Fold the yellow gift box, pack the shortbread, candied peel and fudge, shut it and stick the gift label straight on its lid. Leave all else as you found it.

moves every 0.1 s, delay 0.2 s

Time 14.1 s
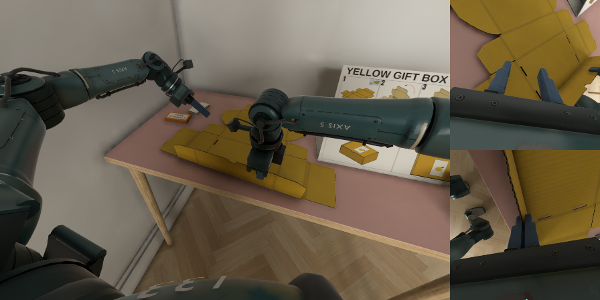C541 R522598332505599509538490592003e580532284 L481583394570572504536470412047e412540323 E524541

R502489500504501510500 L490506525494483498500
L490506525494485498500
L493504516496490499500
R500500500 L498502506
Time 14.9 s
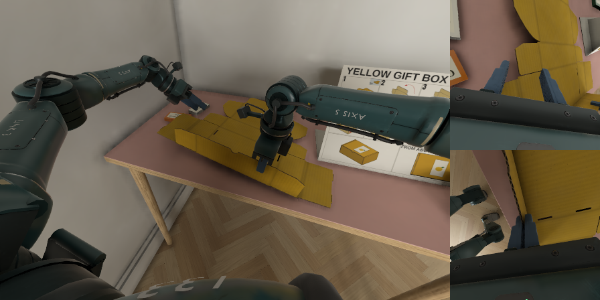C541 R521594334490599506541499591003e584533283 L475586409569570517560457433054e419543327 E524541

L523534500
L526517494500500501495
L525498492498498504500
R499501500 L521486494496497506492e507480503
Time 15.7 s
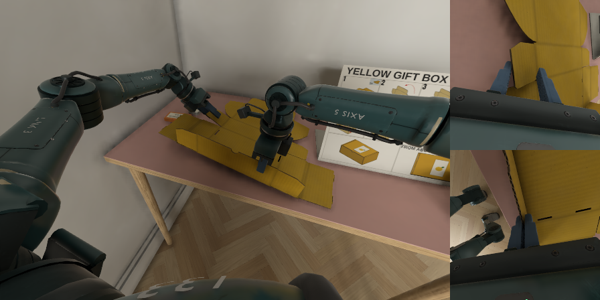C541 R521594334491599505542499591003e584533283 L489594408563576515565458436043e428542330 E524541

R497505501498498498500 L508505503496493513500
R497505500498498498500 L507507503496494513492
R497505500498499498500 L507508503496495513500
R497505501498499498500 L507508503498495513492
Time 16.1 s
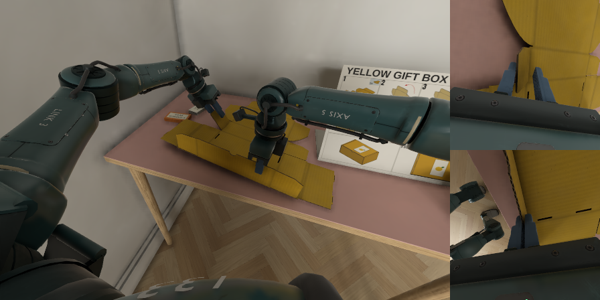C541 R521596335496600502542500591003e579534285 L493595409548586514577466446030e438538332 E524541

L508505502499496515500
R499502500 L508500501500496517494
L509498500502496518500
L508498501503497516500
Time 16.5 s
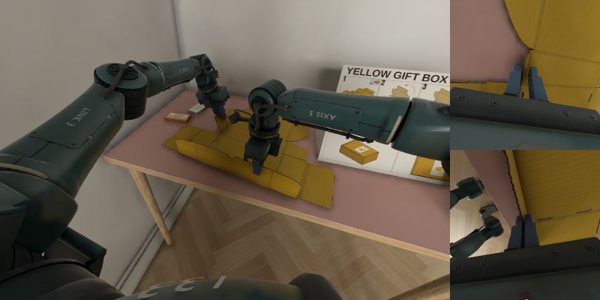C541 R520598335501600500542500591003e576534286 L496597410529595513586480453014e453539333 E524541

L505499501502498510500
R500502499
L499501500500500501500
L499501500500500500495
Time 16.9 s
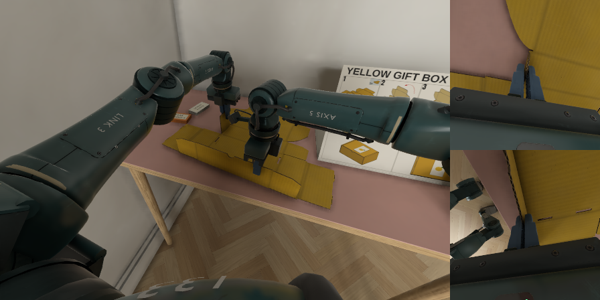C541 R520598335501600500543499590003e575534286 L499596410508598516590499457006e468540331 E524541

hold
hold
hold
hold
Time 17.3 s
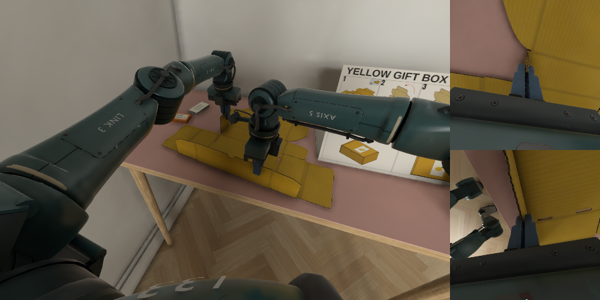C541 R520598335501600501542499591003e576534286 L499597409508598515590499457003e467539331 E524541

hold
L496496500502500501506
L494491495503500500500
L493488491503501499500
R500502499499500500500 L491488484503501498500
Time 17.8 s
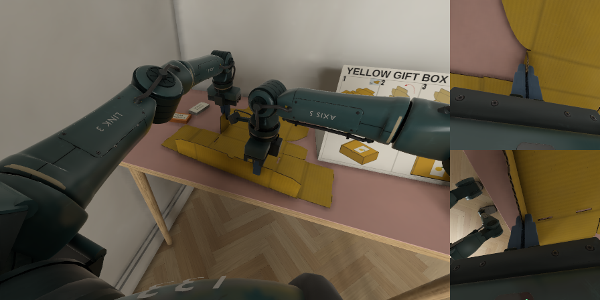C541 R520598335501600501542499591003e576534286 L499596409508598516590500457002e465538331 E524541

L489489477503501498500
L487492471503502497500e450480494
R502502503 L487497467502502497506e453487492
L487505466501502498500e457496491
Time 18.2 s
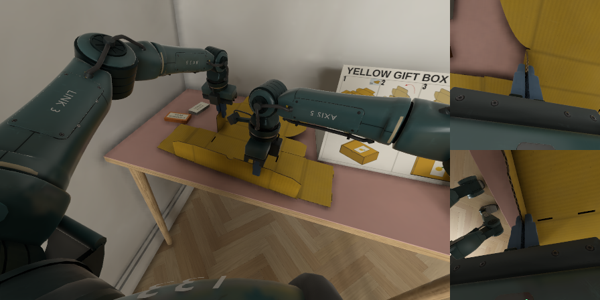C541 R519598334500600499539501592003e576534286 L495591404510597524591501458003e446526331 E524541

L488511466501502498500e461503491
L490515469502502497500
L491517473502502497500
L494517479e481511496
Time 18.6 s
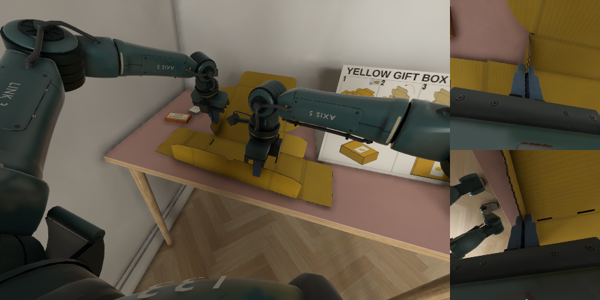C541 R519598334500600497538502592003e576534286 L489592393513594531591501458004e428522327 E524541

L497517486499502500500e488514499
L500518491498502500500
L500519494
L499516496
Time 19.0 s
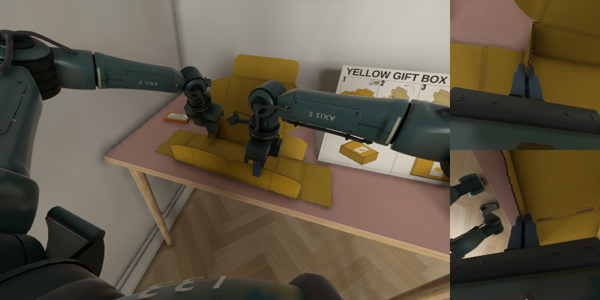C541 R519598334500600498539502592003e576535286 L486596386516592536591501458004e418526325 E524541

L499512497
hold
hold
R501502504500501501500 L500508500498501501490
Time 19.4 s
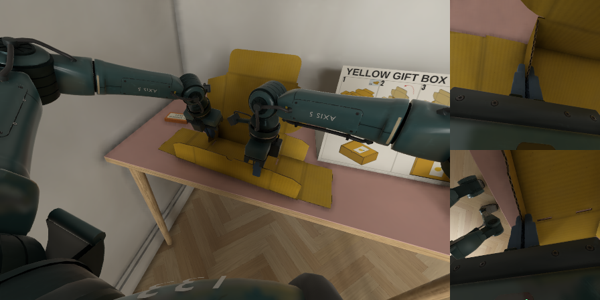C541 R519598335500600499540501592003e576535286 L486600384517592536590500457003e417527325 E524541

R503502506495501503500
R504503508489502505500 L500508500
R505504509486502507500 L500513499
R505505509486502507500 L499518497
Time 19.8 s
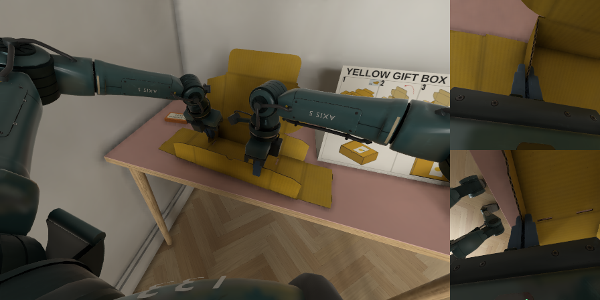C541 R520598335499600496540505592003e575535286 L486600384517592536590500457002e417527325 E524541

R504505508487502506500 L498523496
R504506507489502505510 L497527495
L498526496
hold
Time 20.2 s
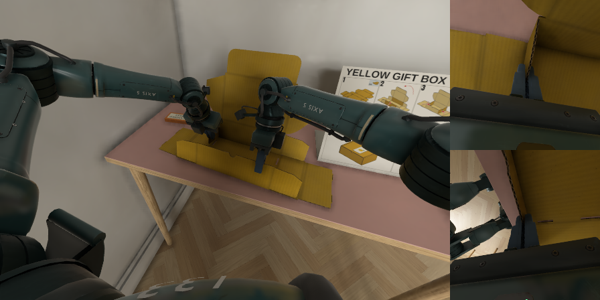C541 R521599338489596475538527588003e567541289 L486601384518591538590500457002e417528325 E524541

hold
R501501503501500499509
R503502506506500497500
R504503510511500495510
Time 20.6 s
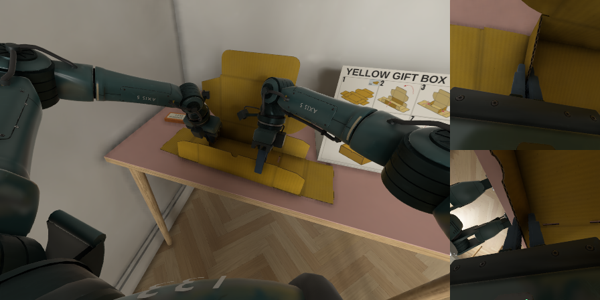C541 R521600339487595471539532586013e563543289 L486604383518591538590500457002e416529325 E524541

R506504514514500493500
R507504517515500493507
R508506516515500493500
R507507514513500494500
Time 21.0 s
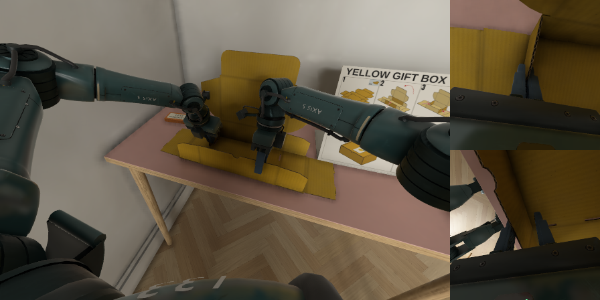C541 R522600342493598484540518590032e568540288 L486604383518591537590500457002e417529325 E524541

R506509513511500495500
R505510511509500495500
R504512508506500496500
R504514506504500498500
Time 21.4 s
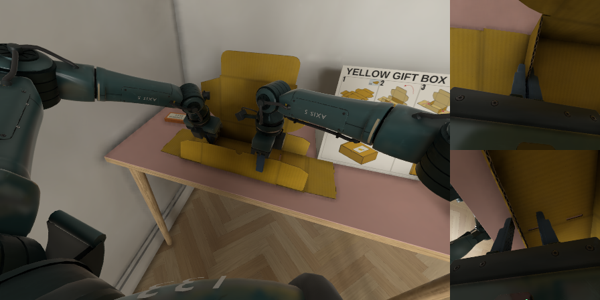C541 R525602347501600503540497591039e571538288 L486604383518591537590500457002e417529325 E524541

R503515505
R503515504
hold
hold
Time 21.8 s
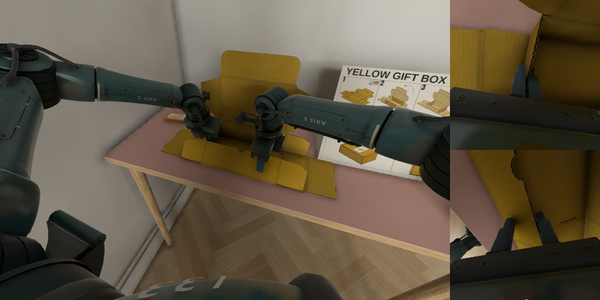C541 R526605349503599510540490591040e572538288 L486604383518591537590500457002e417529325 E524541

R502514502500501498500
hold
hold
hold
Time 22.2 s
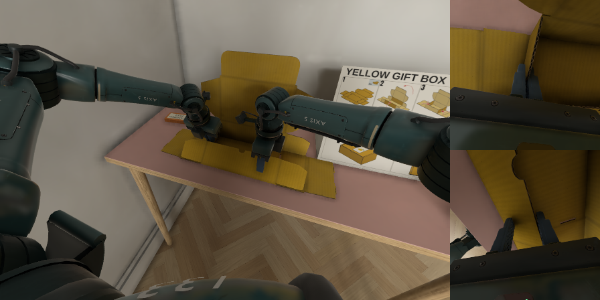C541 R526605350502600510540490591040e572539288 L486604383518591537590500457002e417529325 E524541

R502515502
R503518503
R503520503
R503521503
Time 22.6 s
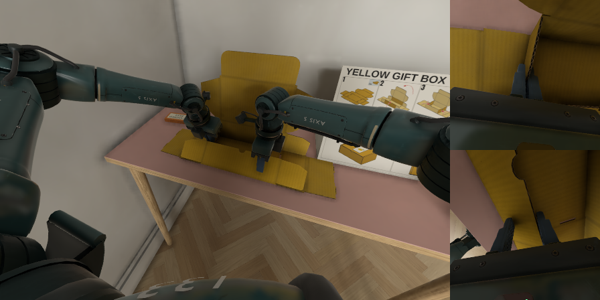C541 R526605350503600509540490591040e572539288 L486604383518591537590500457002e417529325 E524541

R503522503
R503522503
R503523503
hold
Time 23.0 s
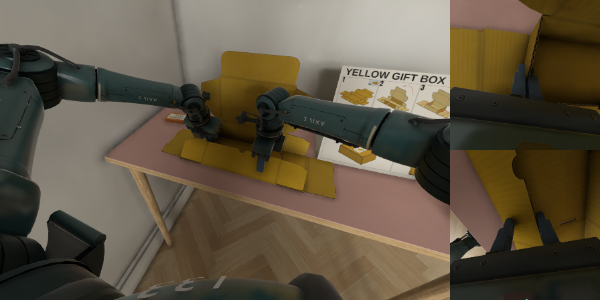C541 R526605351502600509540491591040e572540288 L486605384518591537590500457002e417529326 E524541

R503523503
R503524503
hold
hold
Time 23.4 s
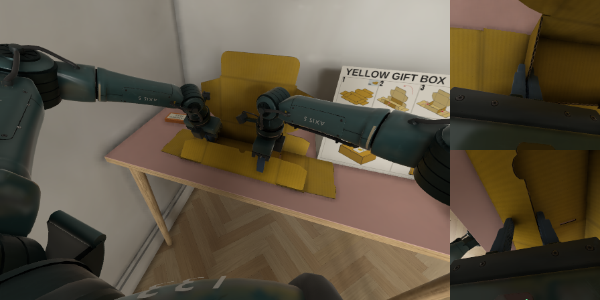C541 R526605351501600508540492591040e571540288 L486605384518591537590500457002e417529326 E524541

hold
R503524503
hold
hold
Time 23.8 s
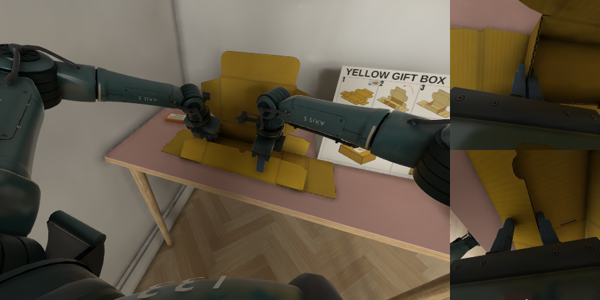C541 R526605351501600508540492592040e571540288 L486604384518591537590500457002e417529326 E524541

hold
hold
R503525504
hold
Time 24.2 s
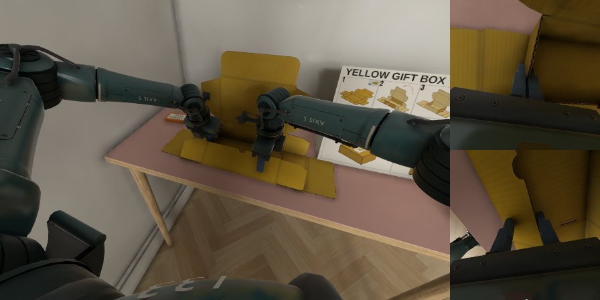C541 R526605351501600508539493592040e571540288 L486604384518591537590500457002e417529326 E524541

R503524503
hold
hold
hold
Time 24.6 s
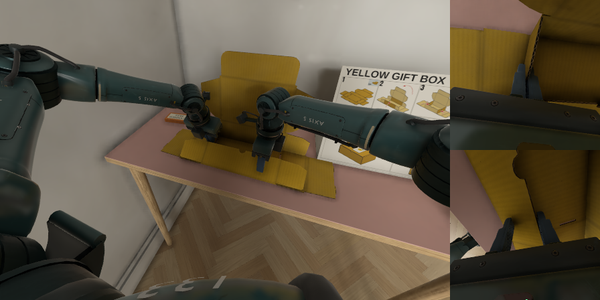C541 R526606351501600508540492591041e571540288 L486604384518591537590500457002e417530326 E524541

hold
hold
hold
hold
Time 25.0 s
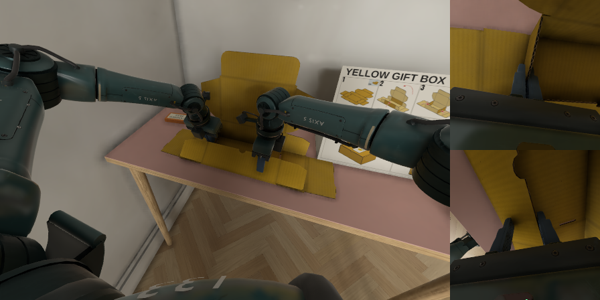C541 R526606351501600508540492591041e571540288 L486604384518591537590500457002e417529326 E524541

hold
R503524502501501497507
hold
hold
